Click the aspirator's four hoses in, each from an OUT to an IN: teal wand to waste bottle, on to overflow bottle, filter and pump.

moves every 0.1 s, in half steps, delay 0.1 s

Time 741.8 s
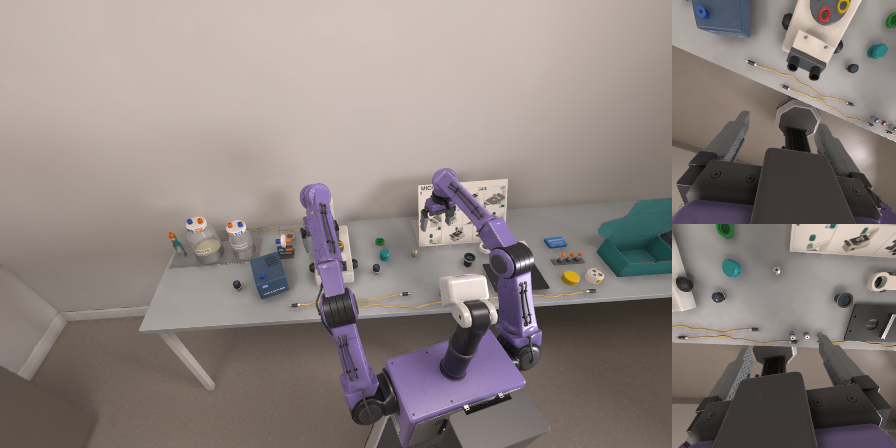C543 R583720477500600500596500527094e613682400 L475704442500600500596500527094e490682366

hold
B498500495
B494500483
B489500466
R506498496 L506496498 B485501450
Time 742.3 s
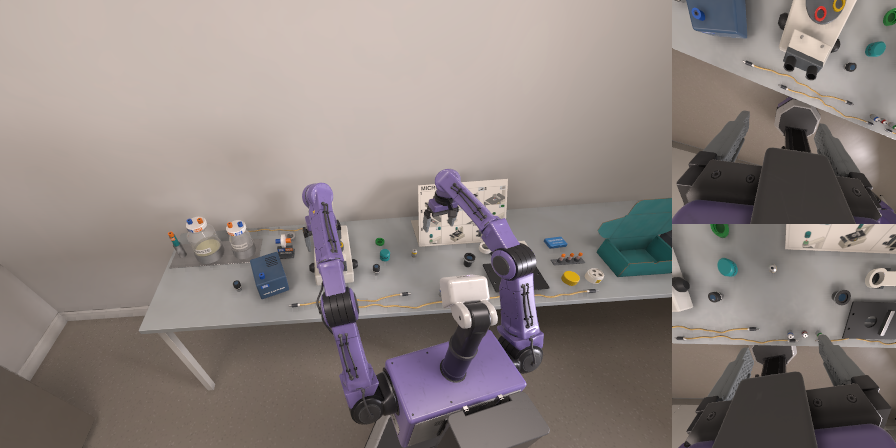C543 R589720474500600500597500522094e617682396 L480704444500600500597500522094e492682368

R508498496 B481501438
L506498500 B478501431
B477501430
R500498498 B478501433
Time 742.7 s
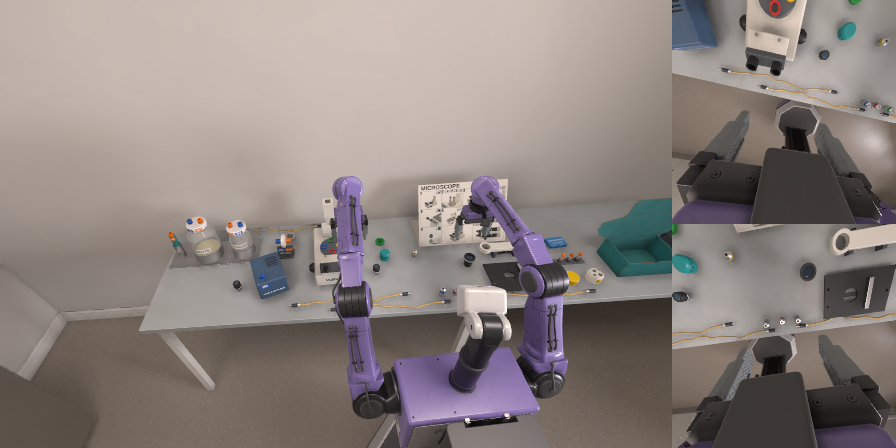C543 R616720460500600500600500506094e627682382 L503704450500600500600500506094e500683372

B481501441
B485501452
B490501467
R496502504 L496502502 B495500485
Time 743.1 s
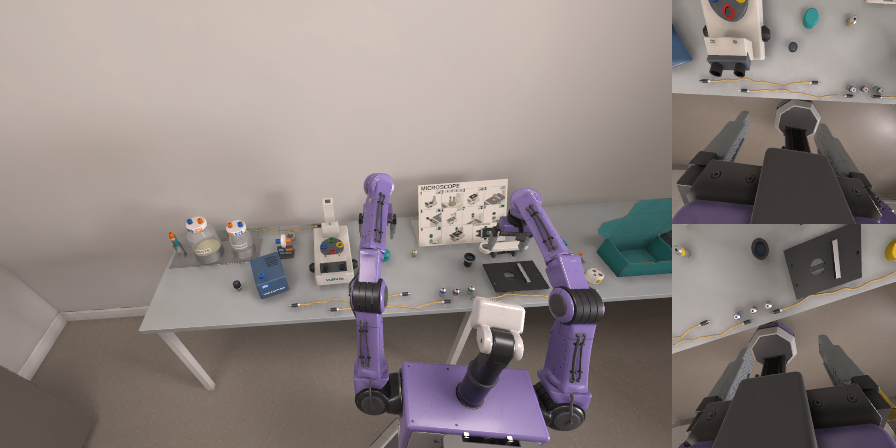C543 R638720443500600500599500489094e637682362 L525704451500600500599500489094e510683376

R494500504 B505500492
R492500504 L494502502 B518500484
R498502506 B532499468
B544498454
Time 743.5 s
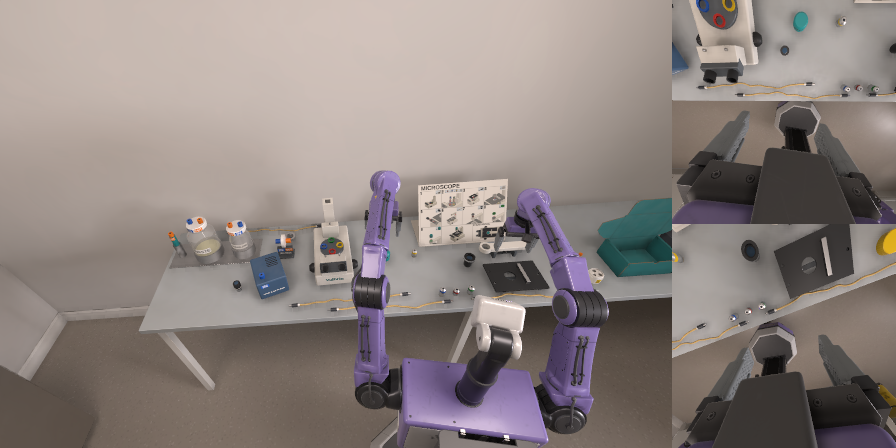C543 R643719443500600501599500485094e640682361 L530703456500600501599500485094e513682380

R512508506 L510504508 B554498445
L508502504 B560497440
R502500500 B561497437
B559497439
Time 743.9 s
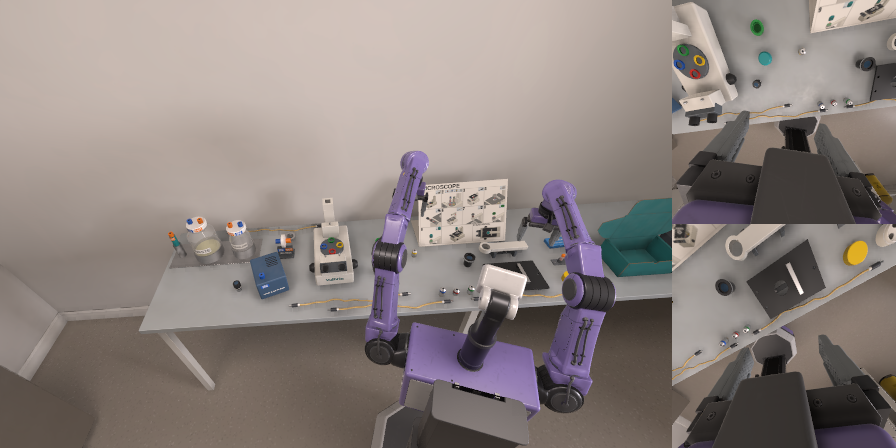C543 R670720453500600500595500468094e651682371 L560704485500600500595500468094e528683409

B553497446
B543498455
B530499470
R492496496 L492494494 B516499485
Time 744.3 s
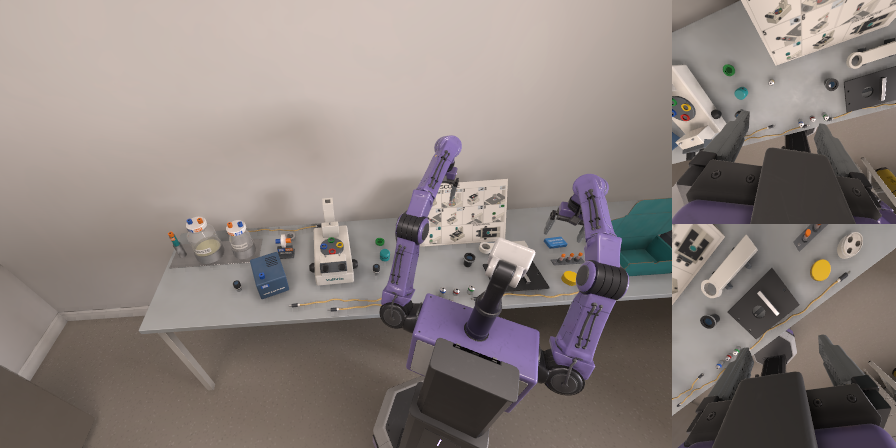C543 R696721457499600500589500454094e665682380 L593705506500600500589500454094e552683440

L488494494
hold
R496496498
hold
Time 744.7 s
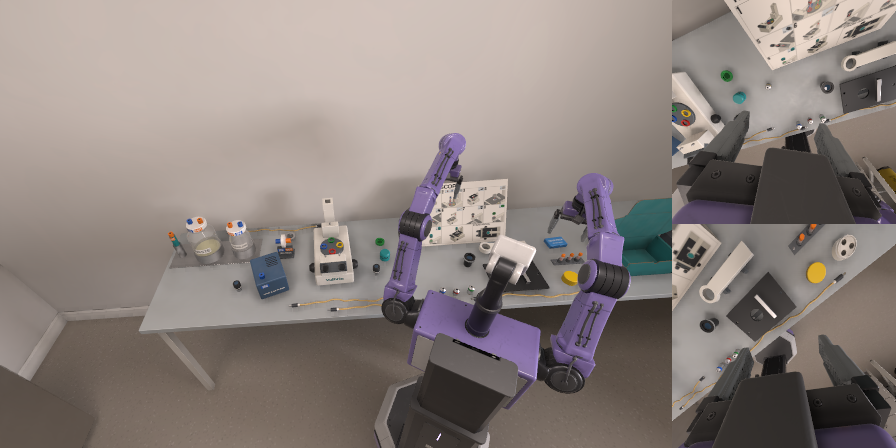C543 R696720457500600500588500453094e666682381 L593704506500600500588500453094e553683441

hold
hold
hold
hold
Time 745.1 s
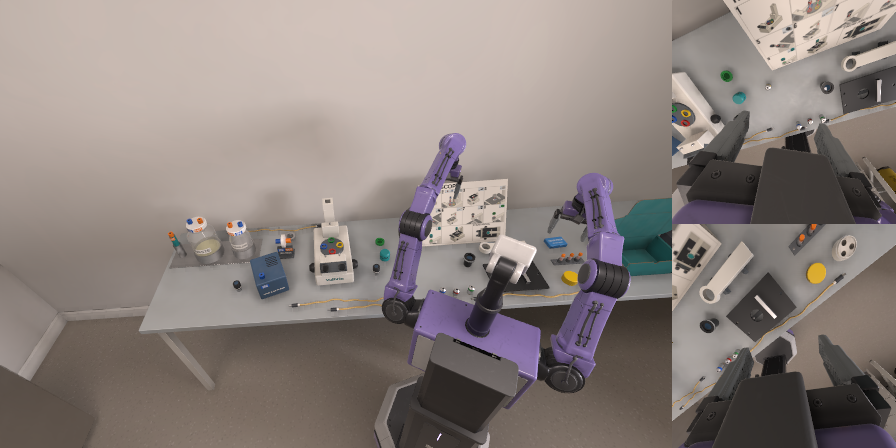C543 R696720457500600500588500453094e666682381 L594704507500600500588500453094e553683441

hold
hold
R508506498500490500500 L504510492500504500460
R516512494498480500500 L510520480500508500460
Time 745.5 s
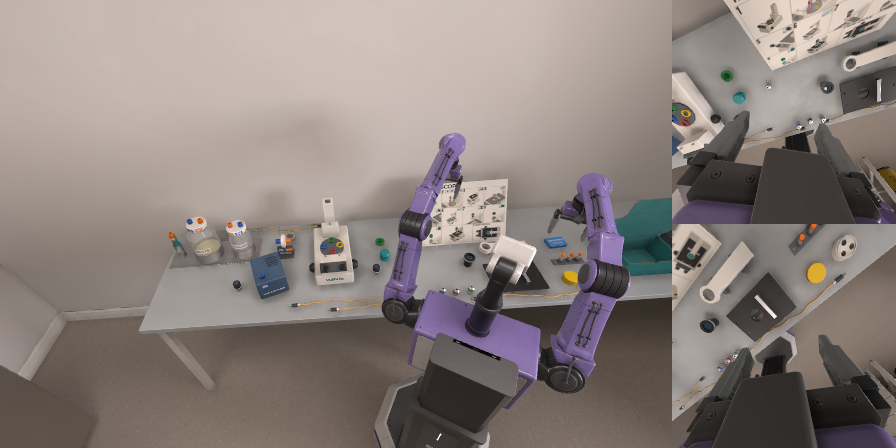C543 R696720457500600500588500453094e666682381 L594704507500600500588500453094e553683441

R526520492498468498500 L516534466500514502460
R532524490498460498500 L523544456498518502500
R536526491498456498500 L527550450498520504500
R536528491496454498500 L529554446498522502460
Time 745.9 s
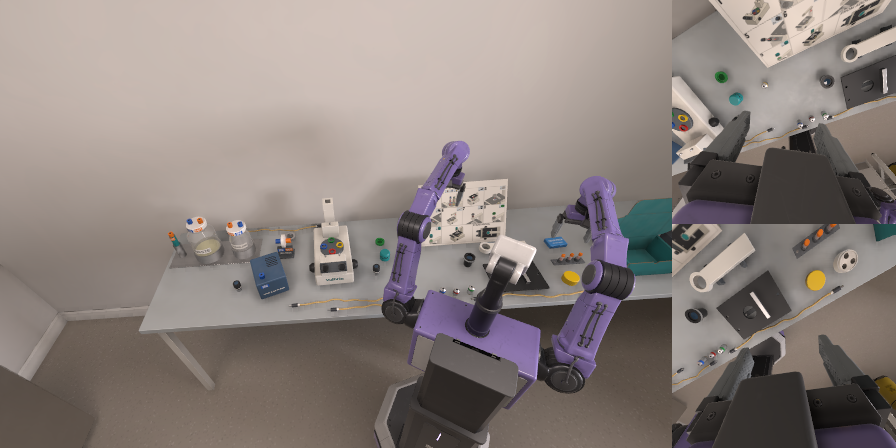C543 R701724456501600499597499475094e670683380 L597711500499600500583501444061e550679435

R538528491496454498500 L527556446498524502473
R538528491496454498500 L527556446498524502500
R538526491498454498500 L527556446498524504500
R536528491498454498500 L529556446498522504500
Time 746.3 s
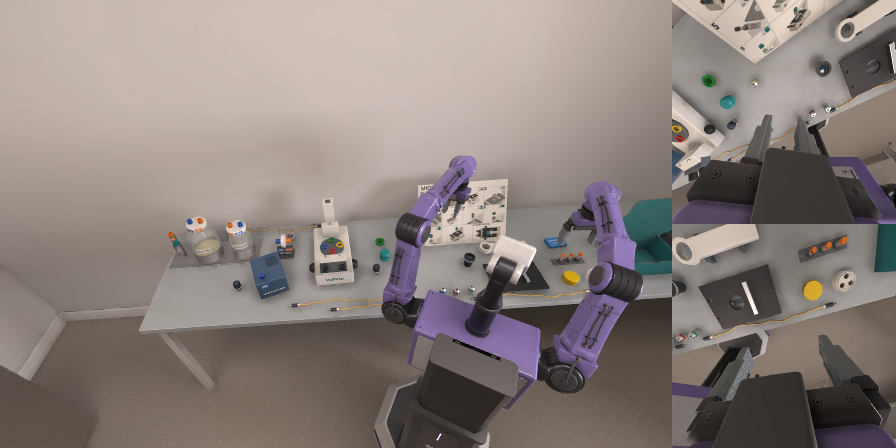C543 R707728454502600497600498499094e673684379 L601720492497600499576501434034e549676430

R536528491498456498500 L529556446498522502500
R536530491498456498500 L529556446498522502500
R536530491496456496500 L527556446498524502500
R538532491496454496460 L527556446498524502500
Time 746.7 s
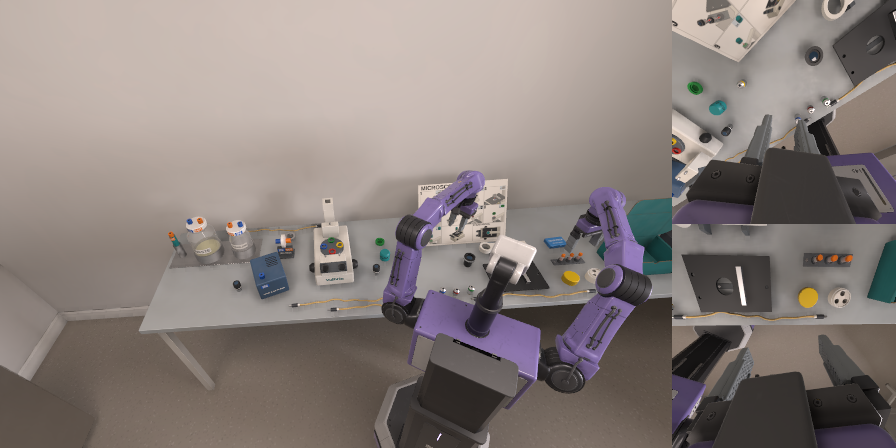C543 R714733453504600497596497526094e678686378 L607730482495600499566502425034e548675426

R538536491496454498460 L527556446496524502500e498500498
R538538491498454498460 L529556446498522504500e490504516
R536542491498454498476 L529558446498522504500e484508534
R536544493498454498500 L529558448498522502500e481510544
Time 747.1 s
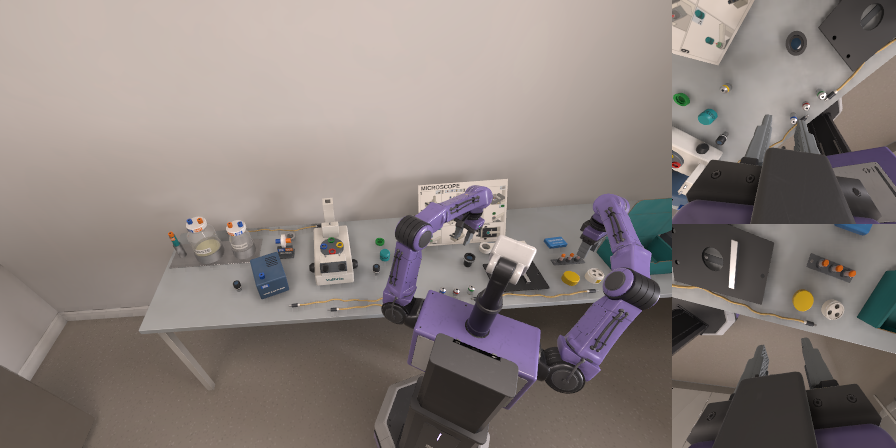C543 R720740451507600496585496552035e683688376 L612740473493600498554502416034e548675425

R536548493498454498500 L527556448496524502500e485514548
R536550493496456498500 L527556446498524502500e491518552
R538554491496456498500 L529556446498524502500e497524554
R538556491498454498500 L529556446498522502500e507522544
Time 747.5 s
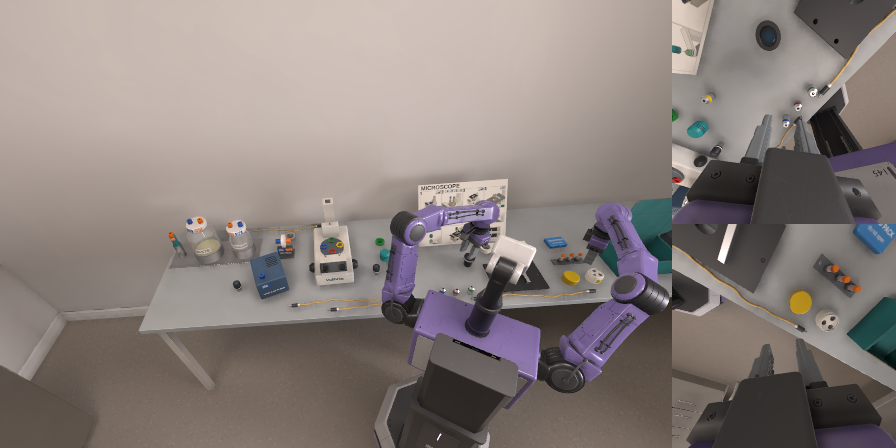C543 R727748450509600496568497574034e689691374 L616750464491600498542502409034e546677433

R538556491498454498500 L527556448498522502500e520516528
R536558491498454496500 L527556446498522502500
R536556491498454496500 L527556446498524502500
R536558491498454498500 L529556446498524502500
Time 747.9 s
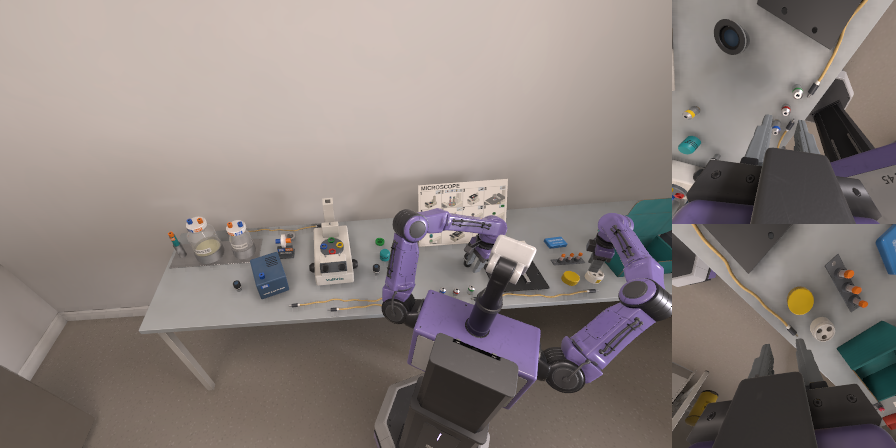C543 R733758448511599498544497590034e695695372 L621760454489599499529502404034e548680438

R538558493496454498500 L529556446498524502500
R536558493496456498500 L529556446498522502500
R536558493496456498500 L525552450496520502500
R534554490498456498500 L521548456498518502500
